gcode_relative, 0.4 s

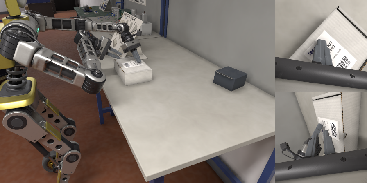R 473 -52 152, 85 0 -53, -53 0 -85, 13. L 605 -20 89, 29 -50 -81, -87 -49 0, 0. Base. Camera 211 -1020 528, 31 80 -52, 93 -36 -1

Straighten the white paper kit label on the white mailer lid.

T1 G91 G1 X-15.4 Y-60.4 Z59.4
